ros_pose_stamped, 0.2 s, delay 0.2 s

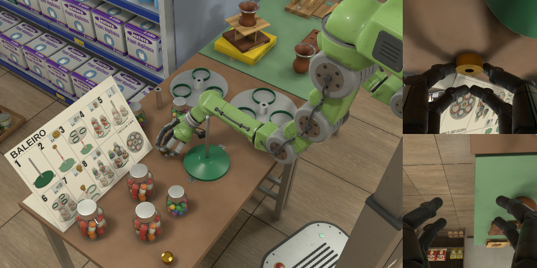R 400 -253 123, 13 -42 -90, 95 30 0, 78, tips 18 -47 146, 18 47 147, -18 47 147, -18 -47 147. L 549 406 30, 31 59 -75, -89 46 0, 33, tips 18 23 147, 18 -26 147, -18 -8 142, -18 7 141. Base. Camera -352 900 1197, 55 -40 -73, -59 -81 0
right_pose: {position: {x: 0.3996, y: -0.2531, z: 0.1228}, orientation: {x: 0.575, y: 0.786, z: -0.135, w: 0.181}}
right_gripper: {position: 0.0778}
right_thumb: {thumb_x: 0.0184, thumb_y: -0.0472, thumb_z: 0.1463}
right_index: {index_x: 0.0184, index_y: 0.0467, index_z: 0.1468}
right_middle: {middle_x: -0.0184, middle_y: 0.0467, middle_z: 0.1468}
right_ring: {ring_x: -0.0184, ring_y: -0.0468, ring_z: 0.1468}
left_pose: {position: {x: 0.5487, y: 0.4059, z: 0.0297}, orientation: {x: -0.485, y: 0.798, z: 0.186, w: 0.305}}
left_gripper: {position: 0.0330}
left_thumb: {thumb_x: 0.0183, thumb_y: 0.0235, thumb_z: 0.1466}
left_index: {index_x: 0.0184, index_y: -0.0255, index_z: 0.1465}
left_middle: {middle_x: -0.0184, middle_y: -0.0078, middle_z: 0.1417}
left_ring: {ring_x: -0.0184, ring_y: 0.0074, ring_z: 0.1415}
base: {forward: 0.0000, left: 0.0000, turn_left: 0.000}

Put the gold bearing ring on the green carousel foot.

right_pose: {position: {x: 0.3995, y: -0.2533, z: 0.1228}, orientation: {x: 0.575, y: 0.786, z: -0.135, w: 0.181}}
right_gripper: {position: 0.0783}
right_thumb: {thumb_x: 0.0184, thumb_y: -0.0474, thumb_z: 0.1463}
right_index: {index_x: 0.0184, index_y: 0.0470, index_z: 0.1468}
right_middle: {middle_x: -0.0184, middle_y: 0.0470, middle_z: 0.1468}
right_ring: {ring_x: -0.0184, ring_y: -0.0470, ring_z: 0.1468}
left_pose: {position: {x: 0.5349, y: 0.4017, z: 0.1099}, orientation: {x: -0.515, y: 0.784, z: 0.189, w: 0.291}}
left_gripper: {position: 0.0181}
left_thumb: {thumb_x: 0.0183, thumb_y: 0.0103, thumb_z: 0.1425}
left_index: {index_x: 0.0184, index_y: -0.0077, index_z: 0.1404}
left_middle: {middle_x: -0.0184, middle_y: -0.0070, middle_z: 0.1414}
left_ring: {ring_x: -0.0184, ring_y: 0.0067, ring_z: 0.1413}
base: {forward: 0.0000, left: -0.0001, turn_left: 0.000}
